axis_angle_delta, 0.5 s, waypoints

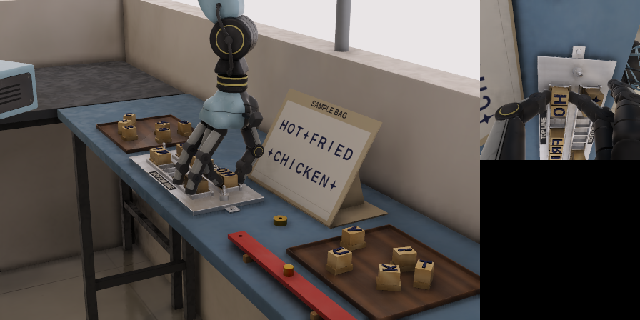R 447 -348 42, -4 3 -100, -85 52 5, 24, tips 0 -25 176, 30 95 176, 0 22 178, -30 95 176. Camera -701 -1039 535, 82 47 -33, 50 -87 0

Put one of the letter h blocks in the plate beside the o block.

position: 0.0 0.1 -0.1; rotation: -0.44 -0.89 0.14 0.4; gripper: 2.9; thumb: 0.0 -0.3 0.0; index: 0.0 0.0 0.0; middle: 0.0 0.3 0.0; ring: 0.0 0.0 0.0
